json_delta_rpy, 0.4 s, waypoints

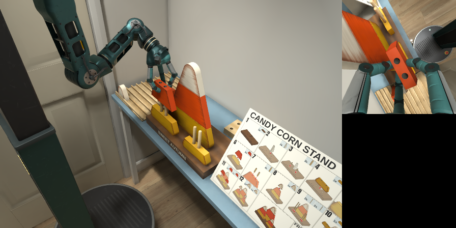R 367 -103 233, -7 -35 -93, -39 87 -30, 28, tips 0 -20 150, 23 13 152, -17 10 150. Base. Camera -182 -746 780, 52 58 -63, 73 -68 -2

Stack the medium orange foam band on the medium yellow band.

{"arm": {"position": {"x": -0.8, "y": -0.1, "z": -51.7}, "rotation": {"roll": -0.3, "pitch": -3.7, "yaw": 0.5}, "grip": 0.09, "thumb": {"thumb_x": 0.0, "thumb_y": -1.0, "thumb_z": 1.0}, "index": {"index_x": -8.0, "index_y": -5.0, "index_z": -3.0}, "middle": {"middle_x": 0.5, "middle_y": -0.7, "middle_z": 0.2}}, "base": {"forward": -0.1, "left": 0.0, "turn_left": 0.0}}
